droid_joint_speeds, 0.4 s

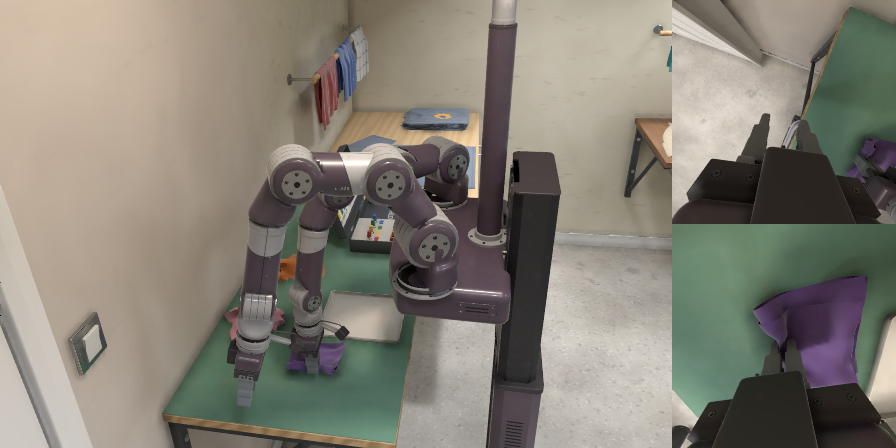R joints -46 81 -3 89 -6 14 48, 349 99 15, 0 -3 -100, 6 -100 3, 10. L joints 25 31 39 97 84 -1 -98, 411 354 158, 20 10 -98, 19 -98 -6, 40. Torso joints 901. Base. Camera -45 1204 1040, 24 -85 -47, -97 -24 -6

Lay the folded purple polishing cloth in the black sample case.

[0.01, -0.01, 0.00, 0.01, 0.00, -0.01, -0.01, 0.95, 0.00, 0.00, 0.00, 0.00, 0.00, 0.00, 0.00, 0.58, 0.000, 0.000, 0.000, 0.000]
